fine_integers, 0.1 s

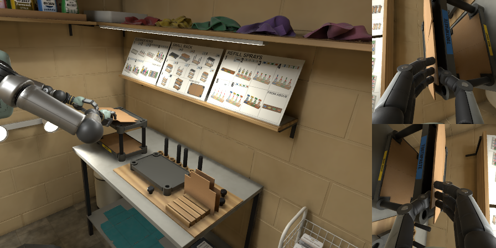R 623 -3 1058, 75 53 -40, 38 14 91, 0, tips 0 -9 145, 23 8 145, 0 7 145, -23 7 146. L 632 212 1057, 73 -58 -37, -34 16 -93, 0, tips 0 11 145, 23 -6 146, 0 -5 146, -23 -5 146. Base. Camera -93 -1310 1619, 68 64 -37, 70 -71 6
62294,-282,105790,11627,19883,13800,0,0,-907,14530,2303,800,14540,0,717,14545,-2303,714,14576,63210,21203,105696,-10838,20141,-14217,0,0,1142,14492,2303,-606,14579,0,-489,14574,-2303,-474,14580,0,0,0

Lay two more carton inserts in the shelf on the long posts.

62093,-209,104304,11713,21065,12342,0,0,271,14038,2303,-96,14120,0,-600,13836,-2303,-143,14187,62964,21153,104328,-10989,21619,-12604,0,0,-63,13986,2303,159,14225,0,842,13838,-2303,184,14315,2,-10,1
